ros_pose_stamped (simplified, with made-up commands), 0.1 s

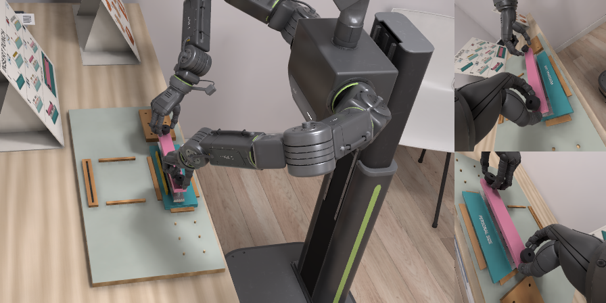R 461 -104 104, -1 -1 -100, 87 49 -2, 34, tips 13 16 105, 20 63 106, 6 62 105, -8 34 55, -18 33 47. L 465 103 101, 1 3 -100, -27 96 2, 33, tips 13 -16 104, 20 -62 105, 6 -62 105, -8 -34 54, -18 -33 47. Base. Camera 827 1305 1208, -29 -73 -62, -96 26 14
right_pose: {position: {x: 0.4606, y: -0.1035, z: 0.1037}, orientation: {x: -0.504, y: -0.863, z: 0.010, w: 0.003}}
right_gripper: {position: 0.0341}
right_thumb: {thumb_x: 0.0126, thumb_y: 0.0159, thumb_z: 0.1047}
right_index: {index_x: 0.0195, index_y: 0.0628, index_z: 0.1058}
right_middle: {middle_x: 0.0055, middle_y: 0.0624, middle_z: 0.1051}
right_ring: {ring_x: -0.0084, ring_y: 0.0336, ring_z: 0.0553}
right_little: {little_x: -0.0184, little_y: 0.0333, little_z: 0.0475}
left_pose: {position: {x: 0.4647, y: 0.1029, z: 0.1012}, orientation: {x: -0.138, y: 0.990, z: 0.012, w: 0.006}}
left_gripper: {position: 0.0332}
left_thumb: {thumb_x: 0.0126, thumb_y: -0.0162, thumb_z: 0.1040}
left_index: {index_x: 0.0200, index_y: -0.0619, index_z: 0.1053}
left_middle: {middle_x: 0.0056, middle_y: -0.0620, middle_z: 0.1047}
left_ring: {ring_x: -0.0080, ring_y: -0.0336, ring_z: 0.0542}
left_little: {little_x: -0.0183, little_y: -0.0332, little_z: 0.0471}
base: {forward: 0.0000, left: 0.0000, turn_left: 0.000}

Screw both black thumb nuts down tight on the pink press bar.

right_pose: {position: {x: 0.4629, y: -0.1057, z: 0.1042}, orientation: {x: -0.367, y: -0.930, z: 0.001, w: 0.001}}
right_gripper: {position: 0.0340}
right_thumb: {thumb_x: 0.0127, thumb_y: 0.0160, thumb_z: 0.1047}
right_index: {index_x: 0.0195, index_y: 0.0629, index_z: 0.1058}
right_middle: {middle_x: 0.0054, middle_y: 0.0629, middle_z: 0.1051}
right_ring: {ring_x: -0.0084, ring_y: 0.0333, ring_z: 0.0555}
right_little: {little_x: -0.0184, little_y: 0.0333, little_z: 0.0485}
left_pose: {position: {x: 0.4631, y: 0.1018, z: 0.1038}, orientation: {x: -0.283, y: 0.959, z: 0.001, w: -0.002}}
left_gripper: {position: 0.0331}
left_thumb: {thumb_x: 0.0124, thumb_y: -0.0163, thumb_z: 0.1040}
left_index: {index_x: 0.0200, index_y: -0.0622, index_z: 0.1052}
left_middle: {middle_x: 0.0057, middle_y: -0.0620, middle_z: 0.1046}
left_ring: {ring_x: -0.0080, ring_y: -0.0336, ring_z: 0.0545}
left_little: {little_x: -0.0175, little_y: -0.0325, little_z: 0.0502}
base: {forward: 0.0000, left: 0.0001, turn_left: 0.000}
